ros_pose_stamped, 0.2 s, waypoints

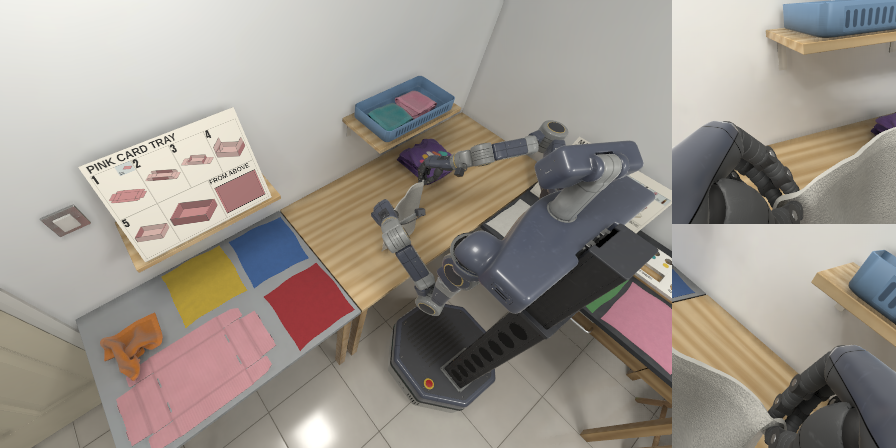R 466 -40 274, 10 22 -97, 92 34 17, 0, tips 17 41 123, 21 55 126, 4 52 124, -12 48 122, -28 50 109. L 423 149 261, 20 -59 -78, -97 0 -24, 0, tips 17 -41 123, 21 -56 124, 4 -55 124, -13 -53 122, -27 -54 109. Base. Camera -67 754 1225, 47 -34 -81, -56 -83 2
right_pose: {position: {x: 0.4657, y: -0.0398, z: 0.2743}, orientation: {x: -0.562, y: -0.818, z: -0.121, w: 0.022}}
right_gripper: {position: 0.0000}
right_thumb: {thumb_x: 0.0166, thumb_y: 0.0408, thumb_z: 0.1233}
right_index: {index_x: 0.0215, index_y: 0.0554, index_z: 0.1263}
right_middle: {middle_x: 0.0045, middle_y: 0.0521, middle_z: 0.1235}
right_ring: {ring_x: -0.0122, ring_y: 0.0483, ring_z: 0.1215}
right_little: {little_x: -0.0278, little_y: 0.0499, little_z: 0.1089}
left_pose: {position: {x: 0.4227, y: 0.1495, z: 0.2611}, orientation: {x: 0.642, y: -0.692, z: 0.300, w: 0.135}}
left_gripper: {position: 0.0000}
left_thumb: {thumb_x: 0.0169, thumb_y: -0.0408, thumb_z: 0.1228}
left_index: {index_x: 0.0207, index_y: -0.0563, index_z: 0.1244}
left_middle: {middle_x: 0.0044, middle_y: -0.0547, middle_z: 0.1237}
left_ring: {ring_x: -0.0128, ring_y: -0.0525, ring_z: 0.1219}
left_little: {little_x: -0.0275, little_y: -0.0544, little_z: 0.1094}
base: {forward: 0.0000, left: 0.0000, turn_left: 0.000}

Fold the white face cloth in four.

right_pose: {position: {x: 0.4656, y: -0.0398, z: 0.2744}, orientation: {x: -0.562, y: -0.818, z: -0.121, w: 0.022}}
right_thumb: {thumb_x: 0.0165, thumb_y: 0.0546, thumb_z: 0.1178}
right_index: {index_x: 0.0198, index_y: 0.0429, index_z: 0.1220}
right_middle: {middle_x: 0.0046, middle_y: 0.0504, middle_z: 0.1229}
right_ring: {ring_x: -0.0122, ring_y: 0.0483, ring_z: 0.1216}
right_little: {little_x: -0.0277, little_y: 0.0498, little_z: 0.1089}
left_pose: {position: {x: 0.4226, y: 0.1494, z: 0.2612}, orientation: {x: 0.642, y: -0.692, z: 0.300, w: 0.135}}
left_thumb: {thumb_x: 0.0169, thumb_y: -0.0514, thumb_z: 0.1182}
left_index: {index_x: 0.0203, index_y: -0.0488, index_z: 0.1217}
left_middle: {middle_x: 0.0046, middle_y: -0.0536, middle_z: 0.1228}
left_little: {little_x: -0.0274, little_y: -0.0543, little_z: 0.1094}
base: {forward: -0.0002, left: 0.0000, turn_left: 0.000}
